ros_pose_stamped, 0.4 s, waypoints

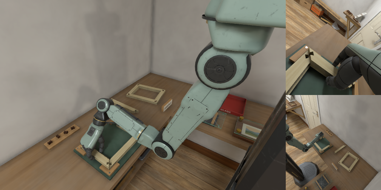R 488 209 38, -1 -1 -100, -14 99 -1, 20, tips 20 28 149, 20 80 150, 9 54 75, -13 51 67. Base. Camera -25 414 720, 57 -62 -54, -73 -68 1
pose: {position: {x: 0.4876, y: 0.2094, z: 0.0375}, orientation: {x: 0.068, y: -0.998, z: 0.007, w: 0.003}}
gripper: {position: 0.0195}
thumb: {thumb_x: 0.0200, thumb_y: 0.0284, thumb_z: 0.1488}
index: {index_x: 0.0201, index_y: 0.0802, index_z: 0.1500}
middle: {middle_x: 0.0085, middle_y: 0.0538, middle_z: 0.0753}
ring: {ring_x: -0.0135, ring_y: 0.0513, ring_z: 0.0669}
base: {forward: 0.0000, left: 0.0000, turn_left: 0.000}

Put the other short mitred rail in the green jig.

pose: {position: {x: 0.4877, y: 0.2094, z: 0.0288}, orientation: {x: 0.068, y: -0.998, z: 0.007, w: 0.003}}
gripper: {position: 0.0045}
thumb: {thumb_x: 0.0208, thumb_y: 0.0406, thumb_z: 0.1466}
index: {index_x: 0.0217, index_y: 0.0687, index_z: 0.1471}
middle: {middle_x: 0.0085, middle_y: 0.0539, middle_z: 0.0752}
ring: {ring_x: -0.0135, ring_y: 0.0514, ring_z: 0.0669}
base: {forward: -0.0001, left: 0.0000, turn_left: -0.001}
